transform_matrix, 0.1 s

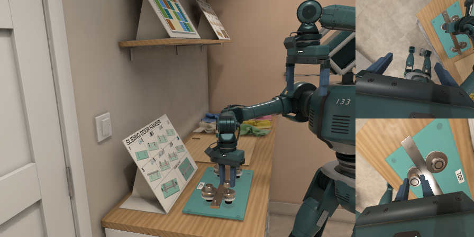R 528 -51 97, 0 1 -100, 47 -88 -1, 29. L 389 148 434, 0 0 -100, 0 -100 0, 110. Base. Camera 1065 803 570, -38 -90 -23, -92 40 -5
right matrix: 0.881 0.473 0.003 0.528 0.473 -0.881 0.013 -0.051 0.009 -0.010 -1.000 0.097; gripper: 0.029
left matrix: 1.000 0.001 0.000 0.389 0.001 -1.000 -0.001 0.148 0.000 0.001 -1.000 0.434; gripper: 0.110
base: 0.000 0.000 0.000

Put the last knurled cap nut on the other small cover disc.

right matrix: 0.881 0.472 -0.007 0.526 0.473 -0.881 0.011 -0.053 -0.001 -0.013 -1.000 0.089; gripper: 0.020
left matrix: 1.000 0.001 0.001 0.389 0.001 -1.000 -0.001 0.148 0.001 0.001 -1.000 0.434
